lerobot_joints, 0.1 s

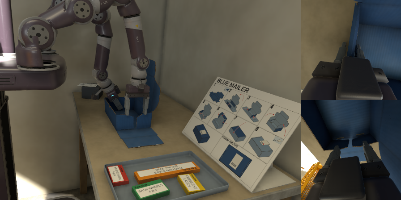R joints -8 57 -7 115 1 16 -83, 435 -136 888, -2 0 -100, 100 0 -2, 73. L joints -24 43 44 100 39 -38 -17, 424 123 830, 51 20 -84, 1 -97 -23, 30. Torso joints 776. Base. Camera 119 -1038 1235, 37 88 -29, 93 -37 8
{"right_j1.pos": -8.0, "right_j2.pos": 56.8, "right_j3.pos": -7.2, "right_j4.pos": 114.9, "right_j5.pos": 0.6, "right_j6.pos": 16.4, "right_j7.pos": -82.6, "right_grip.pos": 78, "left_j1.pos": -23.7, "left_j2.pos": 43.2, "left_j3.pos": 43.6, "left_j4.pos": 99.8, "left_j5.pos": 38.8, "left_j6.pos": -38.2, "left_j7.pos": -16.9, "left_grip.pos": 32, "t1.pos": 776.2, "forward.pos": 0.0, "left.pos": 0.0, "turn_left.pos": 0.0}

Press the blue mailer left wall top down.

{"right_j1.pos": -8.5, "right_j2.pos": 57.7, "right_j3.pos": -7.1, "right_j4.pos": 114.2, "right_j5.pos": 0.7, "right_j6.pos": 16.7, "right_j7.pos": -82.1, "right_grip.pos": 79, "left_j1.pos": -23.6, "left_j2.pos": 44.0, "left_j3.pos": 44.6, "left_j4.pos": 98.9, "left_j5.pos": 37.6, "left_j6.pos": -40.1, "left_j7.pos": -15.5, "left_grip.pos": 32, "t1.pos": 775.1, "forward.pos": 0.0, "left.pos": 0.0, "turn_left.pos": 0.0}
